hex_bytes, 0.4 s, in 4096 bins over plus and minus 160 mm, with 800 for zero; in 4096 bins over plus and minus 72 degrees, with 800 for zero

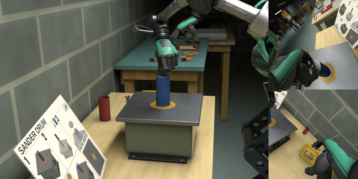R 225 293 1601, 1 100 1, -100 1 7, 76, tips 15 1 125, 24 92 126, 6 92 125, -10 40 66, -22 39 59. L 98 346 1279, 0 100 -1, -22 1 97, 2, tips 18 -34 106, 19 -58 108, 7 -44 71, -10 -40 63, -21 -39 57. Base. Camera 633, -1 30 95, 100 4 0

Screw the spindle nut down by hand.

80080080080080080035C80080080080080080080080080080080080080080080080E7DD7FF7F9802CD2FFF7F77EF8047FC8158018017FF7CE8018017E07FA7F97DC800800800
